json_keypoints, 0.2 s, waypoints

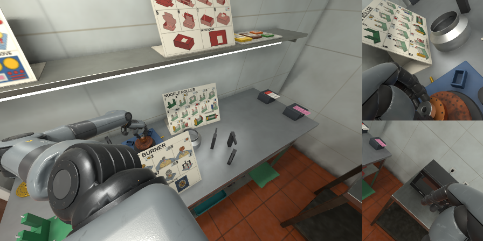R 510 -331 586, 0 0 -100, 100 0 0, 96, tips 17 -13 122, 29 106 123, 6 107 125, -18 107 121. L 228 665 120, -2 1 -100, -99 -11 2, 19, tips 16 -30 123, 25 -65 124, 6 -65 124, -13 -41 58. Base. Head 54 43. Camera 98 66 769, 43 60 -68, 81 -58 0
{"right": {"points": [510.1, -331.4, 705.8, 452.1, -331.4, 585.8, 568.1, -331.3, 585.8], "thumb": [16.8, -12.7, 121.9], "index": [29.1, 106.0, 123.5], "middle": [5.6, 107.0, 124.6], "ring": [-18.0, 106.8, 121.1]}, "left": {"points": [229.8, 664.5, 239.9, 208.5, 663.3, 120.3, 246.8, 667.4, 119.6], "thumb": [16.0, -29.9, 123.1], "index": [25.2, -65.4, 124.5], "middle": [5.6, -64.6, 124.4], "ring": [-13.4, -41.1, 57.7]}, "base": [0.0, 0.0, 0.000], "head": [0.951, 0.749]}

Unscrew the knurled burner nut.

{"right": {"points": [510.4, -330.1, 706.0, 452.5, -330.1, 586.0, 568.5, -330.0, 586.0]}, "left": {"points": [229.8, 662.8, 238.8, 216.6, 660.2, 119.0, 239.4, 667.9, 118.7], "thumb": [21.4, -60.9, 110.1], "index": [24.2, -48.8, 119.4], "middle": [5.6, -49.2, 117.4], "ring": [-13.3, -41.4, 57.5]}, "base": [-0.1, 0.0, 0.001]}
